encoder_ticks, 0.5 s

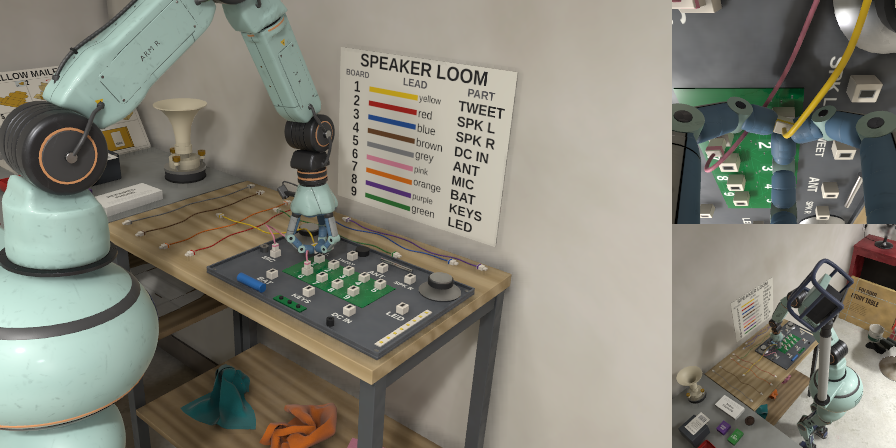R joints 6 40 109 -10 26 33, 463 -73 28, 0 -9 -100, 87 -50 5, 3, tips 0 -13 132, 5 9 131, -5 3 130. Torso joints 306. Base. Camera -412 -900 603, 69 61 -39, 67 -74 2
2118,2497,3284,1935,2342,2421,3,0,-13,132,5,9,131,-5,3,130,306,0,0,2048

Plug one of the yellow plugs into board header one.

2154,2489,3275,2065,2365,2267,0,0,-6,129,0,0,126,-1,0,126,306,0,0,2048
